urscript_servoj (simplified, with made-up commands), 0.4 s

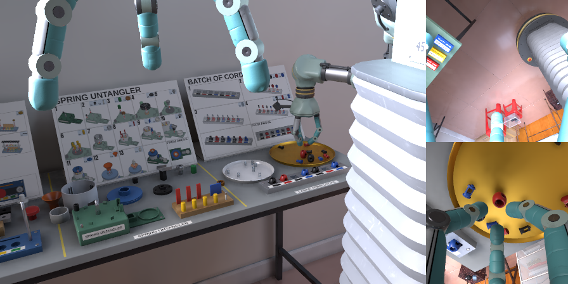R joints -38 36 58 90 89 -115 138, 70 -660 69, 0 0 -100, -80 -61 0, 25, tips 0 -21 146, 17 10 146, -17 10 146. L joints 122 37 -109 80 -105 118 -90, 538 260 497, 0 0 -100, 0 -100 0, 142, tips 0 82 147, 71 -41 147, -71 -41 147. Torso joints 471. Base. Camera 536 581 553, -12 -93 -34, -99 15 -5
right: servoj([-0.6683, 0.6332, 1.0101, 1.5758, 1.5527, -2.0053, 2.4069])
right: rq_move(211)
right: set_thumb([0.000, -0.021, 0.146])
right: set_index([0.017, 0.010, 0.146])
right: set_middle([-0.017, 0.010, 0.146])
left: servoj([2.1360, 0.6493, -1.9056, 1.3920, -1.8362, 2.0616, -1.5768])
left: rq_move(0)
left: set_thumb([0.000, 0.082, 0.147])
left: set_index([0.071, -0.041, 0.147])
left: set_middle([-0.071, -0.041, 0.147])
set_torso([0.471])
set_base([0.000, 0.000, 0.0000])

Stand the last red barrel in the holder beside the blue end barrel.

right: servoj([-0.6661, 0.6373, 1.0170, 1.5597, 1.5424, -1.9949, 2.4915])
right: rq_move(210)
right: set_thumb([0.000, -0.020, 0.146])
right: set_index([0.018, 0.010, 0.147])
right: set_middle([-0.018, 0.010, 0.147])
set_base([0.000, 0.000, 0.0006])
